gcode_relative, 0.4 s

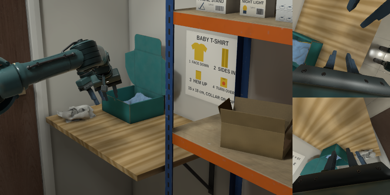R 618 65 197, 39 31 -87, -88 40 -25, 31. L 624 166 152, 31 -29 -91, -95 -19 -26, 30. Base. Camera -267 -1405 754, 56 77 -31, 81 -59 -1

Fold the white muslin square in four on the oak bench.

T2 G91 G1 X-25.4 Y49.6 Z-26.7 A-10.3 B3.8 C27.3 S30.3
